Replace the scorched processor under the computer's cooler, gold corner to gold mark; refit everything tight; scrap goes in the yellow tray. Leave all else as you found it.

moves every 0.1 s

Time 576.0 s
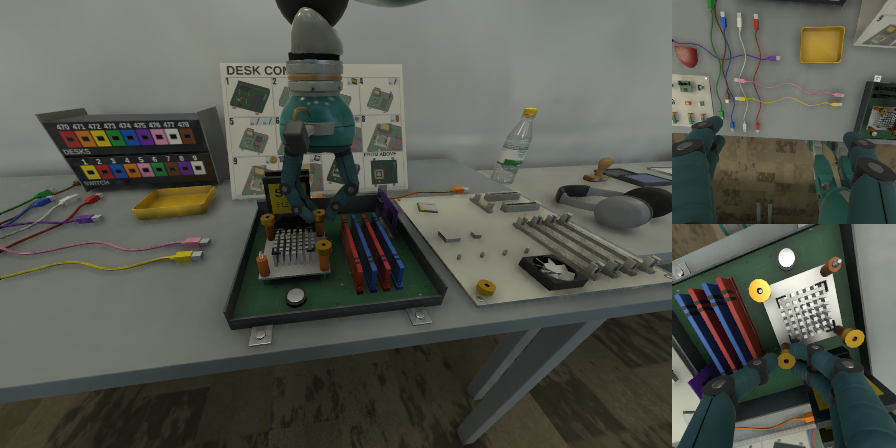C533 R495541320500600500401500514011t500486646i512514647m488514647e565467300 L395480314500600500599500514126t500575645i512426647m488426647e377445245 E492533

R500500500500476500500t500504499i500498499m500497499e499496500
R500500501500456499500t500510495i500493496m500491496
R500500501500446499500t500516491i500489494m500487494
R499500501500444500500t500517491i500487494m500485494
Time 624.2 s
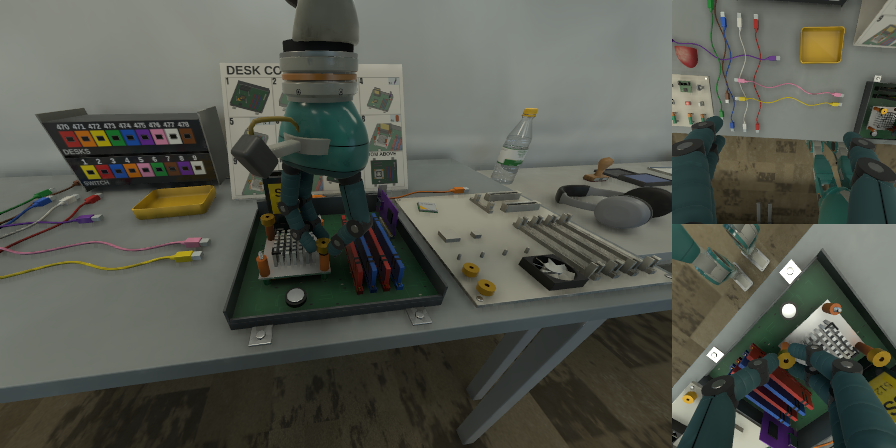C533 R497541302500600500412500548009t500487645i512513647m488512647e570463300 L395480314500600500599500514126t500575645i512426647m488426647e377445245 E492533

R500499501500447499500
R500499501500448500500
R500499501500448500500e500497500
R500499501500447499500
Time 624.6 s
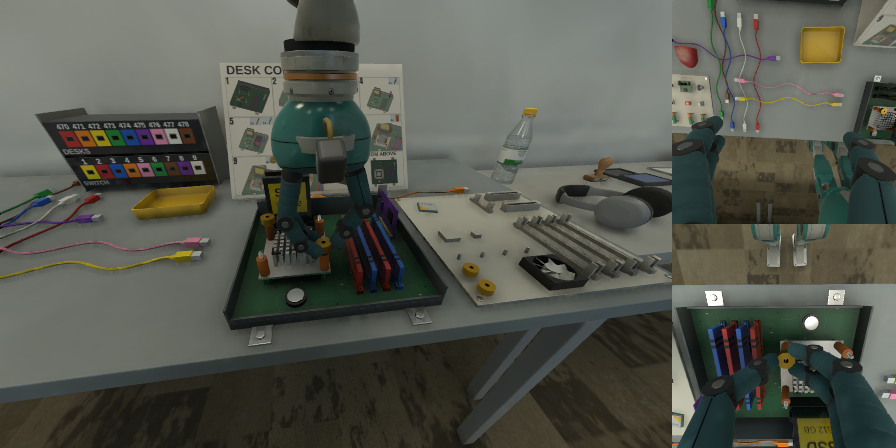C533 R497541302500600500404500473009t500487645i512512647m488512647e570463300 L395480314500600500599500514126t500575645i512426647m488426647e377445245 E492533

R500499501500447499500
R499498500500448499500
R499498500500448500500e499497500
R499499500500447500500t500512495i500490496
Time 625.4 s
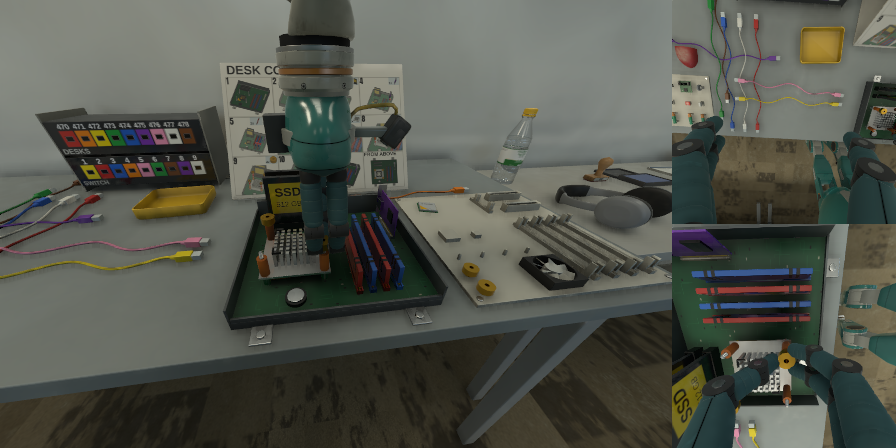C533 R496540302500600500526500403008t500487645i512512646m488512647e569462300 L395480314500600500599500514126t500575645i512426647m488426647e377445245 E492533

R500500499500447499500
R499500499500448499500
R499500499500448500500e499498500
R500500499500451500500
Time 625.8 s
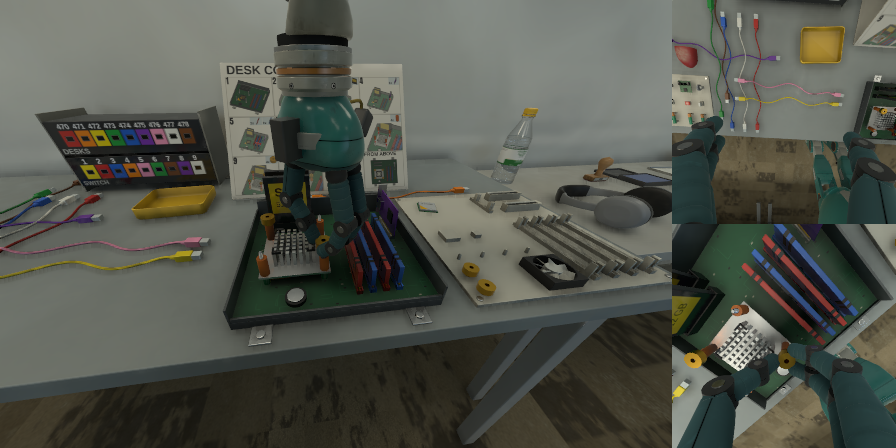C533 R496540302500600500586500449008t500487645i512512646m488512647e568461300 L395480314500600500599500514126t500575645i512426647m488426647e377445245 E492533

R500500500500469500500
R500500500
R500500500500498500500t500513495i500489496m500488495
Rt500510496i500491497m500490496
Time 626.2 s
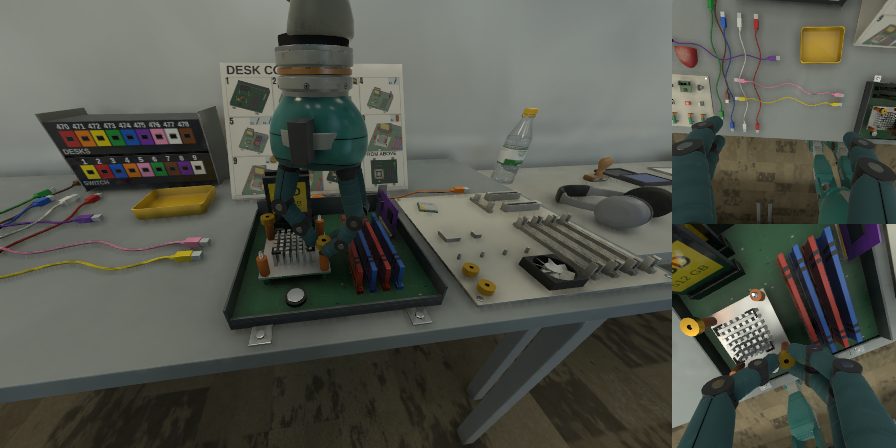C533 R496540302500600500597500475008t500487645i512512646m488512647e568461300 L395480314500600500599500514126t500575645i512426647m488426647e377445245 E492533

hold
R500498500
R500492500i500491496
R501485500
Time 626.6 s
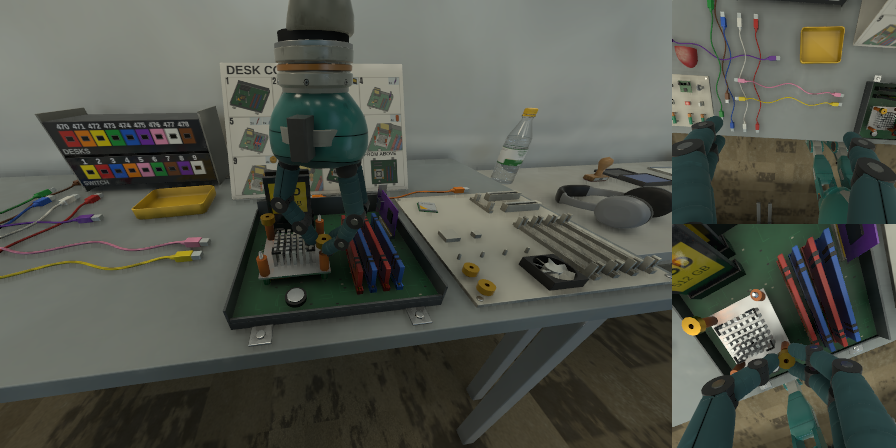C533 R496539302500600500597500475008t500487645i512512646m488512647e569461300 L395480314500600500599500514126t500575645i512426647m488426647e377445245 E492533

R508484500500503500500
R517488499500508500500
R522494499500524500500
R524498499500540500500e522494495
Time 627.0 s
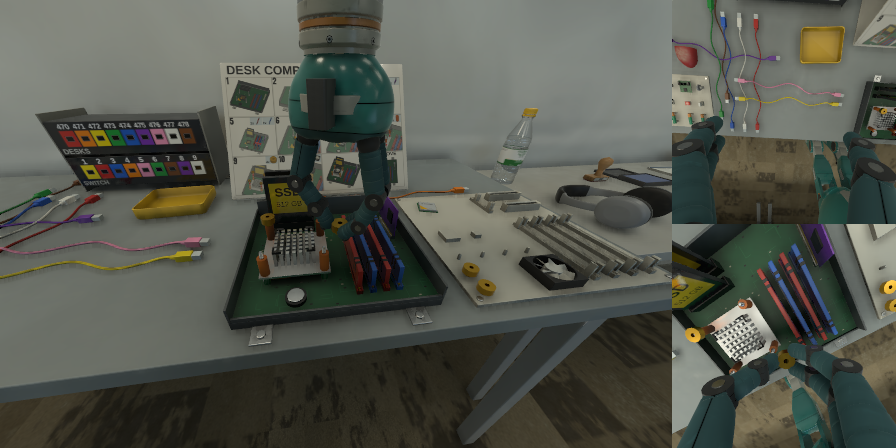C533 R502534302500600500591500459008t500487645i512512646m488512647e575457299 L395480314500600500599500514126t500575645i512426647m488426647e377445245 E492533

R530500498500548500500e527493493
R536499498500551500500t500513495i500490496m500489496e534494490
R540500497500552500500t500514494i500488495m500487495e538496488
R541500498500552501500t500516492i500487494m500486494e538495485
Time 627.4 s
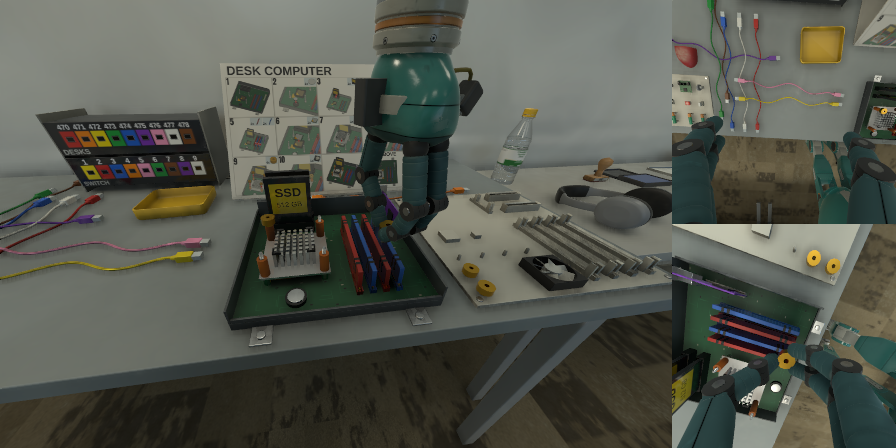C533 R517534301500600500540500408008t500487645i512512646m488511647e589455295 L395480314500600500599500514126t500575645i512426647m488426647e377445245 E492533

R540501497499552501500e537496483
R540500497500552500500t500516493e536495481
R540500497500552500500e534495479
R540500498500552500500
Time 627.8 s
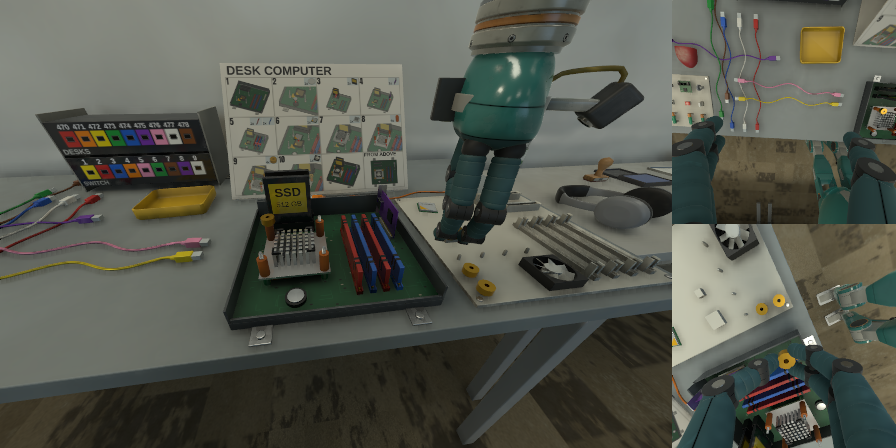C533 R532534299500600500473500404008t500487645i512512646m488511647e605453286 L395480314500600500599500514126t500575645i512426647m488426647e377445245 E492533

R539500498499551500500
R538501498500551500500
R531503498500551500500
R525505498500548500500e517497483
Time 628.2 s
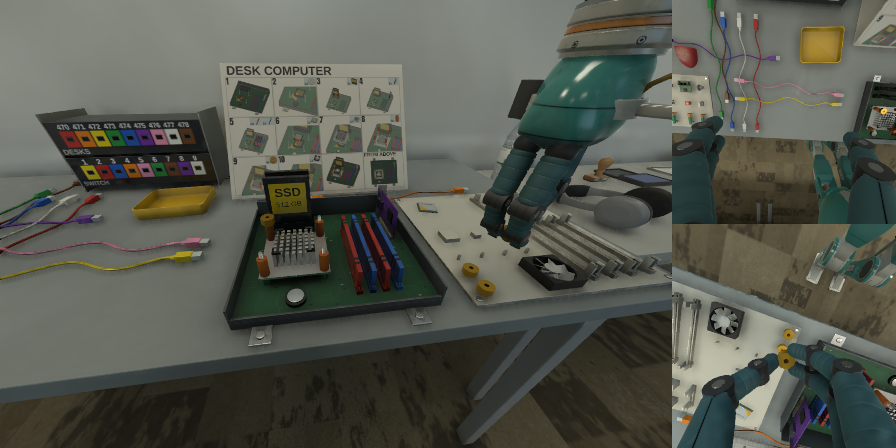C533 R550534298500600500410500457008t500487645i512512646m488511647e617452276 L395480314500600500599500514126t500575645i512426647m488426647e377445245 E492533

R522512499500532500500e514499486
R519519499500515500500
R513530499t500513494i500490496m500488495
R506537500t500511495i500492497m500490496
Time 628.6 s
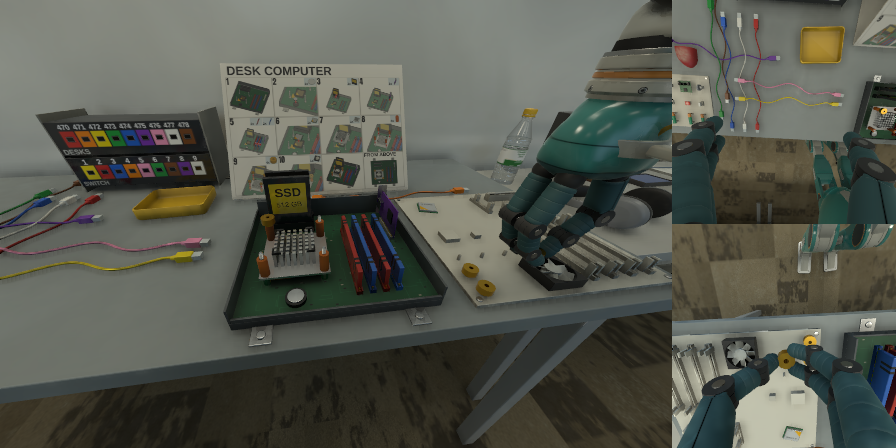C533 R557541298500600500401500487008t500487645i512512646m488511647e621454272 L395480314500600500599500514126t500575645i512426647m488426647e377445245 E492533

R502532500
R500522501i500491497
R499513501
R500509499
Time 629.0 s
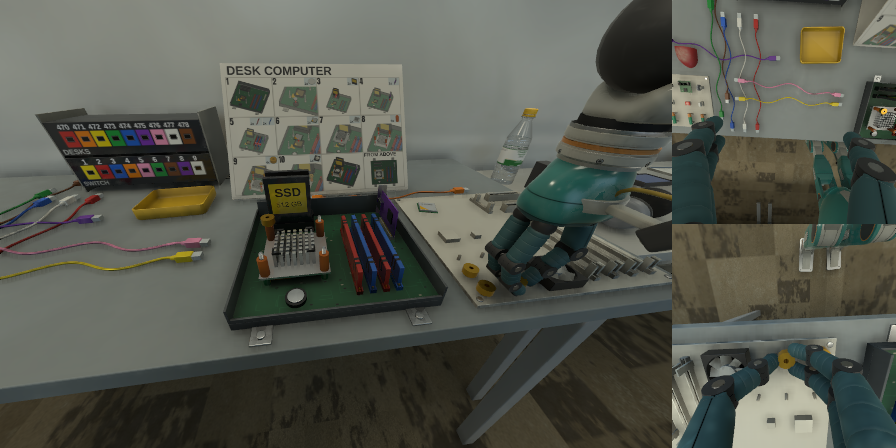C533 R558553298500600500401500487008t500487645i512512646m488511647e620460274 L395480314500600500599500514126t500575645i512426647m488426647e377445245 E492533

hold
R500501500
Rt500513495i500490496m500489496
R500501500t500514494i500489495m500488495
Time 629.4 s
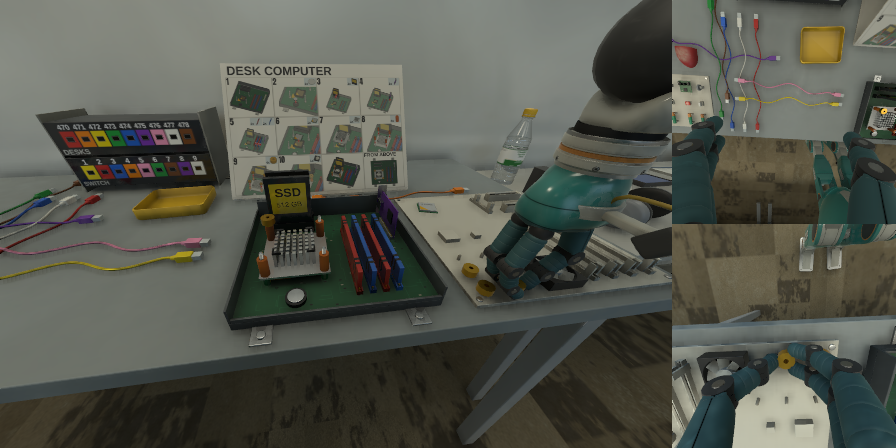C533 R558554298500600500401500487008t500487645i512512646m488511647e620461275 L395480314500600500599500514126t500575645i512426647m488426647e377445245 E492533

Rt500512495i500491496m500490496
Rt500504498i500497499m500497499
Rt500499500i500501500m500501500
Rt500498500i500502500m500502500
Rt500497500i500504500m500504500
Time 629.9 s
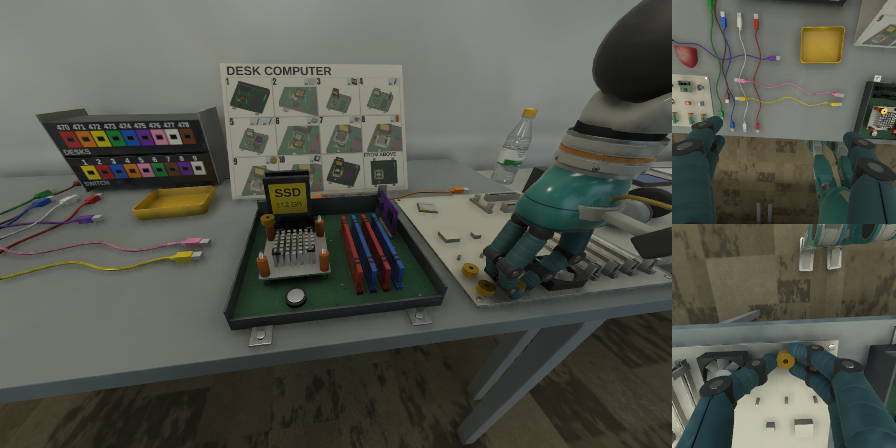C533 R558554298500600500401500487011t500485645i512513646m488512647e620461275 L395480314500600500599500514126t500575645i512426647m488426647e377445245 E492533

Rt500496500i500505500m500505500
Rt500494500i500507500m500509500
R500500500t500493500m500509500
R500498500t500494500i500505500
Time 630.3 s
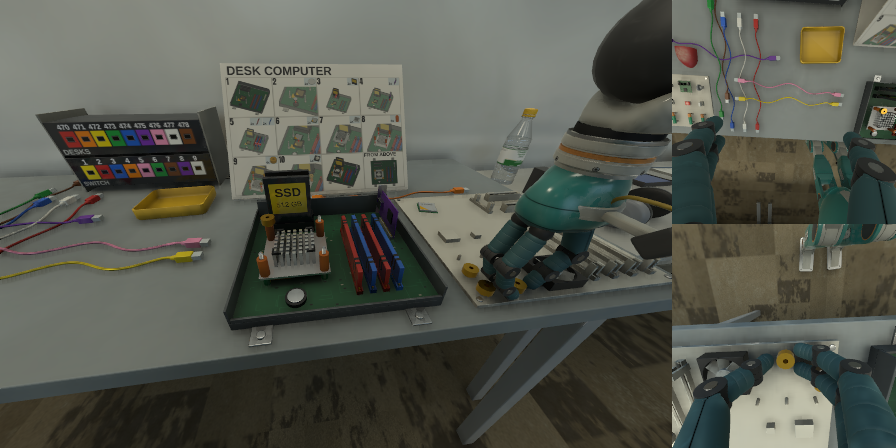C533 R558554298500600500401500487023t500479645i512519646m488519646e620461275 L395480314500600500599500514126t500575645i512426647m488426647e377445245 E492533

R500492500i500504501m500505501
R500483500t500502500i500499500m500499500
R500472500t500510497i500493498m500492498
R498464500t500501500i500499500m500498500
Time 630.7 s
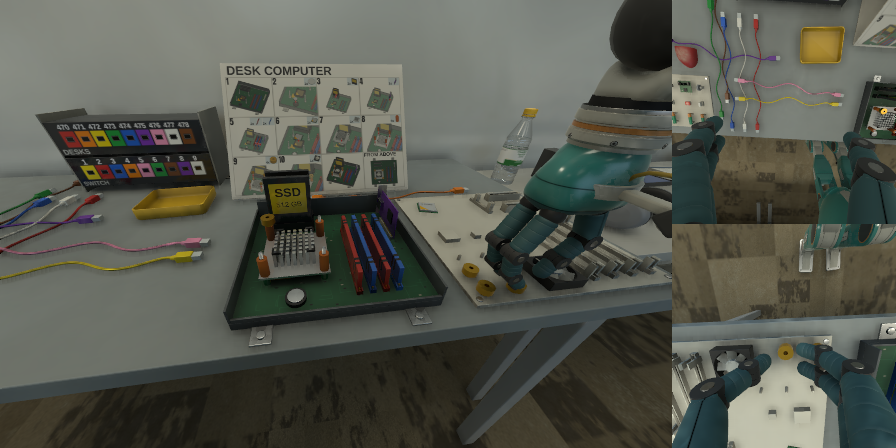C533 R558547298500600500401500487024t500479645i512520646m488520646e621457273 L395480314500600500599500514126t500575645i512426647m488426647e377445245 E492533

R492464502500501500500t500506499i500495499m500494499e499481498
R484469504t500497502i500502501m500502501e492485506
R476481506500506500500e484494515
R469491508500512500500
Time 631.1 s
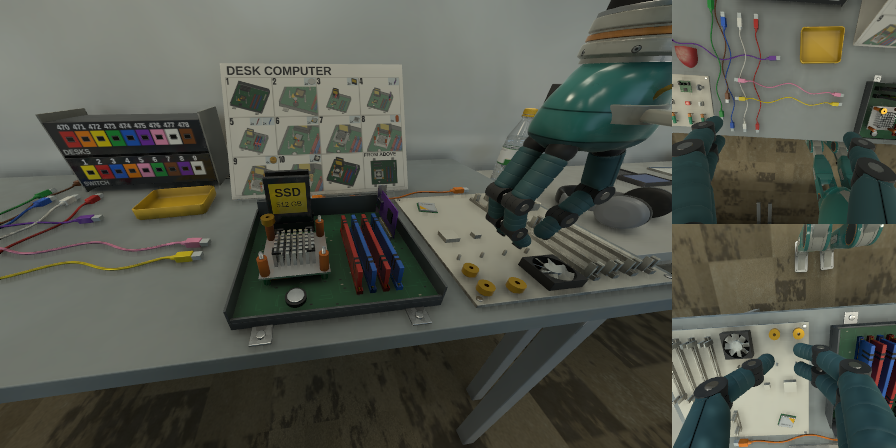C533 R552535299500600501400500491022t500480645i512519646m488519646e618451275 L395480314500600500599500514126t500575645i512426647m488426647e377445245 E492533

R460498509500514500500
R452499511500515500500
R447499513500515501500
R446500513500515501500e453505529
